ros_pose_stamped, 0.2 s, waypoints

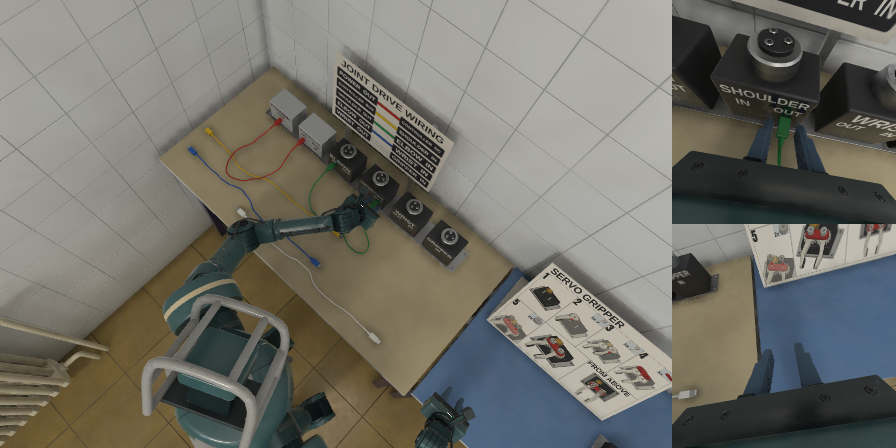R 483 -300 930, 68 18 -71, 25 -97 0, 30. L 629 301 850, 70 19 -68, 26 -96 0, 30. Base. Camera 171 -124 2262, 21 29 -93, 85 -53 3
right_pose: {position: {x: 0.4834, y: -0.2999, z: 0.9304}, orientation: {x: -0.918, y: -0.119, z: -0.376, w: 0.048}}
right_gripper: {position: 0.0297}
left_pose: {position: {x: 0.6290, y: 0.3008, z: 0.8499}, orientation: {x: -0.910, y: -0.121, z: -0.394, w: 0.053}}
left_gripper: {position: 0.0298}
base: {forward: 0.0000, left: 0.0000, turn_left: 0.000}

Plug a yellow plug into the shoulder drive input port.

right_pose: {position: {x: 0.4832, y: -0.2999, z: 0.9306}, orientation: {x: -0.918, y: -0.119, z: -0.376, w: 0.048}}
left_pose: {position: {x: 0.6276, y: 0.3010, z: 0.8519}, orientation: {x: -0.910, y: -0.120, z: -0.393, w: 0.053}}
